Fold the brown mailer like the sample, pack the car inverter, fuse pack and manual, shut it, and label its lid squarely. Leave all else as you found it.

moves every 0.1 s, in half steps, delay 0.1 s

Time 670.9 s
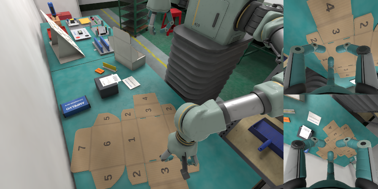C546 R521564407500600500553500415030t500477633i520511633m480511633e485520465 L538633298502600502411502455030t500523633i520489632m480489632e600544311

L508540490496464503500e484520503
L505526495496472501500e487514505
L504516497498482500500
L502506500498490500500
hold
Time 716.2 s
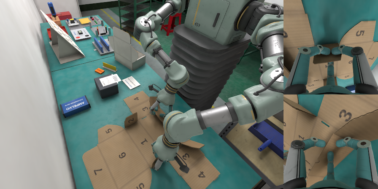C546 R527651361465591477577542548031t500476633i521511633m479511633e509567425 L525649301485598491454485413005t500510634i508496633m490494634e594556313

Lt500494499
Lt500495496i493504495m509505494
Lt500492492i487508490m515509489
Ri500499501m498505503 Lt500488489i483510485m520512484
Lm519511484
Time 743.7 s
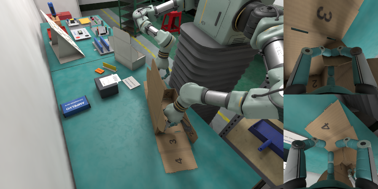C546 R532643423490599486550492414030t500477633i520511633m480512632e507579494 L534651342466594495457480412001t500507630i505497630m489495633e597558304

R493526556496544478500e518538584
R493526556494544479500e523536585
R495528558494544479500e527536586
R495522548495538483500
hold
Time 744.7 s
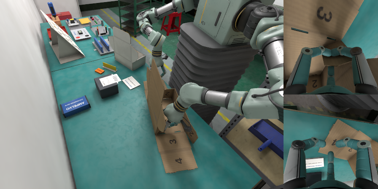C546 R531650435502598483515483403030t500477633i520511633m480512632e512588513 L534651342466594495457480412001t500507630i505497630m489495633e597558304

R488554502500496500500
R488562502
R494546499
R499522494
R502508489
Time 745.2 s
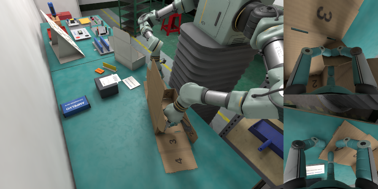C546 R529659435503599483516483403030t500477633i520511633m480512632e515592513 L534651342466594495457480412001t500507630i505497630m489495633e597558304

R503500485
R505500483t500499499
R504498487
R502496491
R501490496
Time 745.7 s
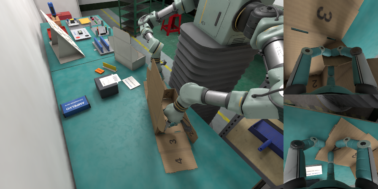C546 R529659432503599483516483403031t500475632i520511633m480512632e515593511 L534651342466594495457480412001t500507630i505497630m489495633e597558304

R501482496496500501500
R501470496485500499500t500502500
R501458494473500497500t500503499
R502450487462500495500t500505499e519504564
R502448481458500494500t500506498e522506563
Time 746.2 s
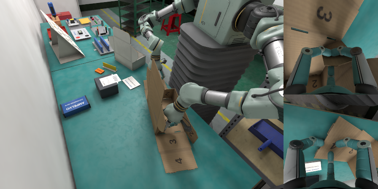C546 R530654431504596473516472405033t500472634i520511633m480512632e516593516 L534651342466594495457480412001t500507630i505497630m489495633e597558304

R503448475460500494500t500508497
R504454469462498495500t500509496
R506462466471498498500t500510496
R506472468479498498500
R502498491494500499500t500506500
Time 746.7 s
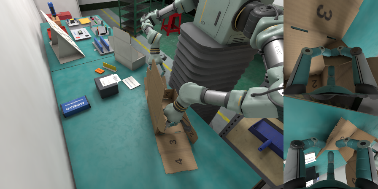C546 R530645427507587452515452414028t500481628i520511633m480512632e520594524 L533651342466594495457480412001t500507630i504497630m488496633e597558304

R498522519506500501500t500502502
R495536546513500502500t500499504
R493536556511500502500t500497505
R494524544t500496505
R499512529t500496502
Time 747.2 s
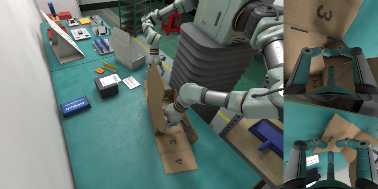C546 R529650433506590456515456412028t500481632i520511633m480512632e522594529 L534651342466594495457480412001t500507630i504497630m488496633e597558304

R502502512t500496501
Rt500498500
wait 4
R500500502
hold
hold
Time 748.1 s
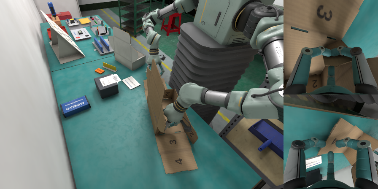C546 R529650435506590456515456411030t500477633i520511633m480512632e522594530 L534651342466594495457480412001t500507630i504497630m488496633e597558304

hold
R502522500e501506496
R502544498
R503546493
R502528487
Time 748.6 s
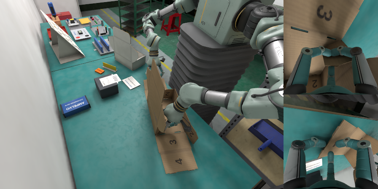C546 R529656434507590457515456411030t500477633i520511633m480512632e523596530 L534651342466594495457480412001t500507630i504497630m488496633e597558304

R504510477
R506502466t500499500
R508494456494500499500 L500504500501500494500
R509482453487500498500 L498500500502500489500
R508452458481500498500 L496498499503500485500
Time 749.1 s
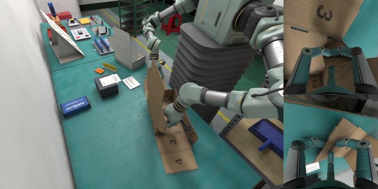C546 R530656428507589455515455412030t500477633i520511633m480512632e523599524 L533651342468595496456481412001t500507630i504497630m488496633e596558304

R507420464477500496500e492488502 L494496499501500485500
R507398464475500497500e484478501 L496496499502500489500
R508390456475500497500
R509394443473500497500
R512398428471498496500e497514462
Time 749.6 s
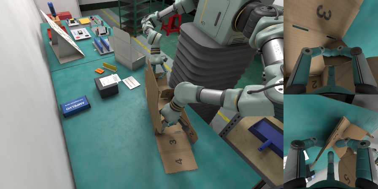C546 R531638418508580441513440421031t500476633i520511633m480512632e520596523 L533650342474597497455485412001t500507630i504497630m488496633e594556305

R515410418469500496500t500501499e504528448
R515422409469500496500e510538437
R517438401469500496500t500502499e522552424
R518454393469500496500e528558415
R519472386469500496500
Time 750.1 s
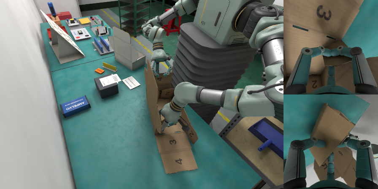C546 R534622399511566425512425435030t500477632i520511633m480512632e523604510 L533650342474597497455485412001t500507630i504497630m488496633e593556305

R517486389471500496500
R513496420479500496500
R508498456487500498500t500501501
Rt500501501
hold
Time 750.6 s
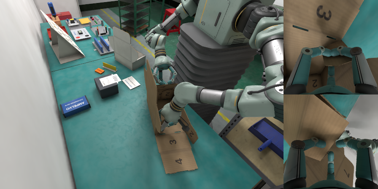C546 R536620383512555417510416446030t500478632i520511633m480512632e528611498 L533650342474597497455485412001t500507630i504497630m488496633e593556305

Rt500500501
hold
R502500498496500499500t500499501 L504506499498500502500
R503506493491500498500 L506514501498500509500
R502518500489500498500 L506518501498500511500
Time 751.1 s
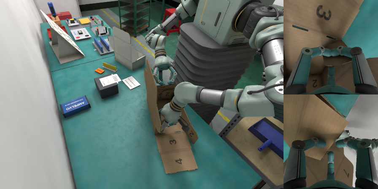C546 R537621383513553416510415448030t500478633i520511633m480512632e529612499 L533651342473596496455484412001t500507630i504497630m488496633e594557305

R500534518 Le502512502
R495548540t500498500
R492556551
R491556549e521508555
R495554538504500501500t500498501e514504540
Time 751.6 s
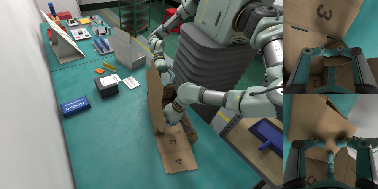C546 R536630389513550415509414450030t500477632i520511633m480512632e534616507 L533651342469595496456482412001t500507630i504497630m488496633e595557304

R496548523506500501500e509502523
R500544512e508506509
R501540504t500501500e511508504
R502538500t500501500i501500501m500499501e510510500
R502538498
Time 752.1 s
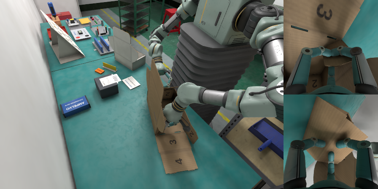C546 R535637393513552415510415449030t500477633i518514631m481513631e536617511 L533651342469595496456482412001t500507630i504497630m488496633e595558304

R502542500i502497502
R502542500i502496502
R502536502i503493501m499495501
Ri503492500
R502522502t500499501i503490500m499493500
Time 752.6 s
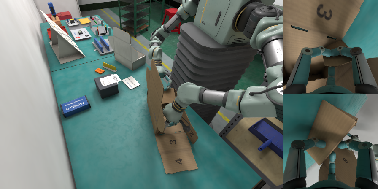C546 R535642392512551415510414449034t500478632i519519633m481518633e538618511 L533651342469595496456482412001t500507630i504497630m488496633e595558304

Ri502489500m499492500
Rt500499501i502488500m499491500
Rt500500501i500491498m500491498
Rt500502499i497490497m503491497
R502516500506500499500i496494497m504494497
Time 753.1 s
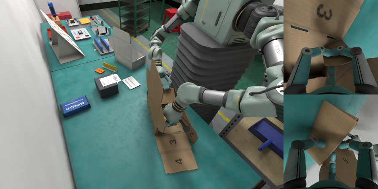C546 R535642392512551415510414449034t500478631i519519633m481518633e538619511 L533651342469595496456482412001t500507630i504497630m488496633e595558304

R504500497518500500500t500501500i499497500m501497500
R503486493531500504500t500498501i501500501m499500501
R504480489542500506500t500496501i503500501m497500501
R503482485544500506500t500495501i505501501m496501501
R503486485544500506500t500495501i505501500m495501500
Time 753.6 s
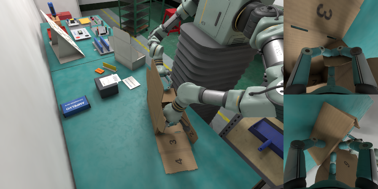C546 R535641391511567427512426434038t500475632i520520633m480520633e531614503 L533651342469595496456482412001t500507630i504497630m488496633e595558304

R503490485544500506500t500490504i509501503m490501503e437438417
R503492485544500508500t500490503i508499503m492499503
R502494487544500508500i506498503m494498502
R500500490544500508500t500499500
R500506492544500508500i502498501m498498501
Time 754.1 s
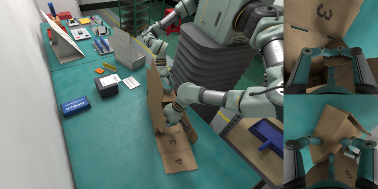C546 R536640389507587451515450415054t500464635i529519636m471518636e519601486 L533651342469595496456482412001t500507630i504497630m488496633e595558304

R501514494546500507500i502498501
R503516495546500505500t500500501i502498501m498499501
R501520496546500505500i502498501
R501524496544500506500i502498501m499499500
R502528498544500508500
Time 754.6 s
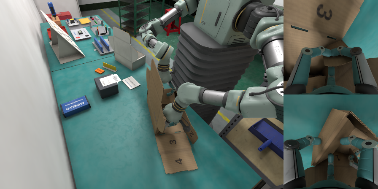C546 R536644388503598480516480403054t500465636i530518636m469517636e517590468 L533651342469595496456482412001t500507630i504497630m488496633e595558304

R502534500542500508500
R500540502530500506500
R501548504517500503500m500501500
R499554504
R499554506m501501500
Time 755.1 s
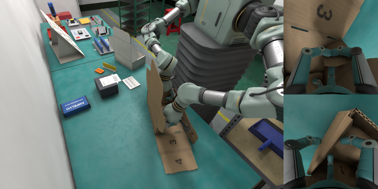C546 R536653389500600500516500401055t500465636i531518636m469517636e520588457 L533651342469595496456482412001t500507630i504497630m488496633e595558304

R501538504
R500520502
Ri500499500
hold
Ri499499500
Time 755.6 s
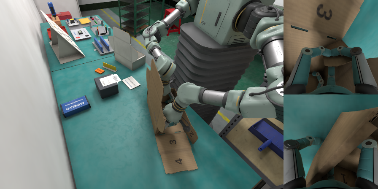C546 R536658389500600500517500401055t500465636i531517637m470518636e522591457 L533651342469595496456482412001t500507630i504497630m488496633e595558304

R500498502
R501498504496500501500t500505496i495498496m504497496 Lm522510482
R499496506492500500500 Lt500488492i485509486
R498494509489500498500
R498492511487500498500i496497498m503498499
R500490512485500497500
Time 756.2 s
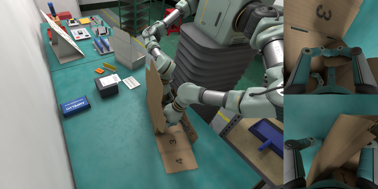C546 R535658390500600495517496402047t500470632i528517634m473516633e521592461 L533651342469595496456482412001t500507630i504497630m488496633e595557304

R500490512485500497500t500501500m503497499
R500490512485500497500t500502500m505496499
R498490511485500497500m502498499
R498490511485500497500i495496499m503498499
R498492513485500497500t500506500m505496499
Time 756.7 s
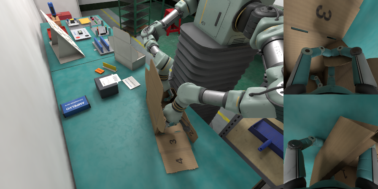C546 R535656391502599485517485403041t500472632i524515633m476515633e519595469 L533651342469595496456482412001t500507630i504497630m488496633e595558304

R500494510485500499500t500505500i500499499
R498494513485500499500t500504500m504497499
R500494508487500498500t500503501m505497500
R500494508t500502500i501500500m505496499
Rt500503500
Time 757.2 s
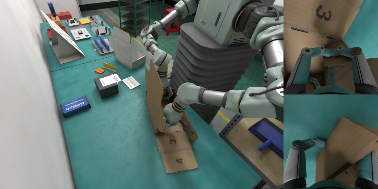C546 R535655392503597476517476404033t500478633i524514632m480513634e519598475 L533651342469595496456482412001t500507630i504497630m488496633e595558304

Rt500503500m506495498
Rt500503500m506495498
Rt500503500m506495498
Rt500503500m506494498
R501496504m506494498
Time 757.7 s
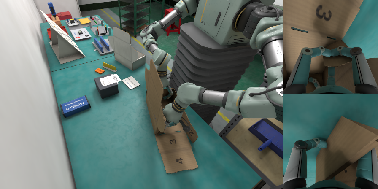C546 R535655392503597476517475405029t500483633i524514633m482513635e519598476 L533651342469595496456482412001t500507630i504497630m488496633e595558304

R501494504t500503500m507494498
R503492504t500498500m507494497
Rm508493497
hold
Rm508493497 Lm523510482
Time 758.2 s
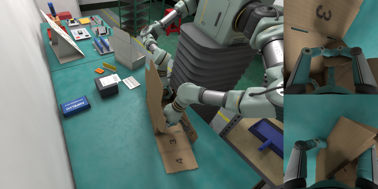C546 R535654392503597476517475405027t500481633i525514633m486511636e519597475 L533651342469595496456482412001t500507630i504497630m488496633e595558304

Rm508492496
Rm508492496
R503500506502500500500m508492496
R503510506513500502500m509492496
R503520506525500503500m505494495
R503530506535502503500t500505497i492496497m511490490
R503534506538502505500t500510493i485491491m516486483
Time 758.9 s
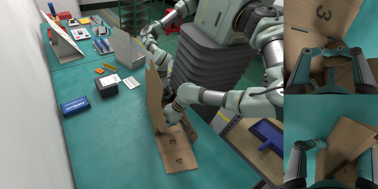C546 R535656392502598482517482403024t500482633i524514632m491511635e519595470 L533651342469595496456482412001t500507630i504497630m488496633e595558304

R503528506529502504500t500514491i481489487m519483480
R503516504517500503500t500511493i487492491m515485484
Rt500511495i492495496m511486489
R503508504
Ri492495495
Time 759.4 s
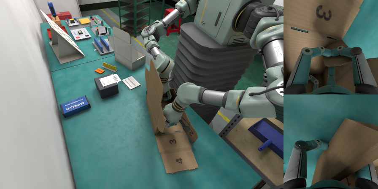C546 R535659393500600498516498401009t500486629i513508627m500507629e520592463 L533651342469595496456482412001t500507630i504497630m488496633e595558304

hold
R503508504t500506497i495497497m507493494
R503506504502500500500t500501500i499500500m501499500
R504502501t500499500i501501500m499501500
R504498501t500497500i502501500m497501500
R504494499502498500500t500495501i503502500m496501500
R502490500t500493502i506503501m490503501
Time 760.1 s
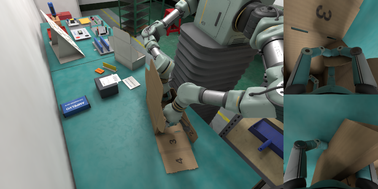C546 R535659393500600499517499401013t500483630i515510628m498509629e520592462 L533651342469595496456482412001t500507630i504497630m488496633e595558304

R502476500502500500500i507503503m483506503
R500452500502500500500i505502504m486503503
R500426500t500499501i501500503m491501502
R500412500t500499501m496499501
R499410506i499499501
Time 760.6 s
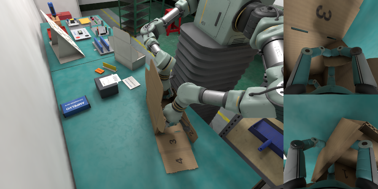C546 R535649393500600500517500401030t500477632i520512632m481512632e518586461 L533651342469595496456482412001t500507630i504497630m488496633e595558304

R498416519
R495434525
R496464521
R498492513
R501514504m500499500
